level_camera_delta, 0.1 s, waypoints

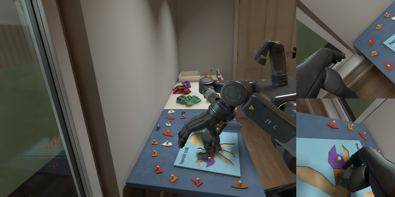R 270 600 834, -3 100 3, -92 -1 -39, 11, tips 16 28 124, 16 64 126, 7 44 66, -10 42 57, -22 40 52. L 139 357 543, 0 100 0, 89 0 -45, 96, tips 15 12 123, 21 -106 124, 4 -106 125, -13 -107 122, -28 -104 102. Base. Camera 639, -3 30 95, 99 11 0

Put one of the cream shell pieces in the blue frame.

R495490500500500499502t499499500i500503500m500499501r500499505l501499504 L501499500500499500500 B500500500
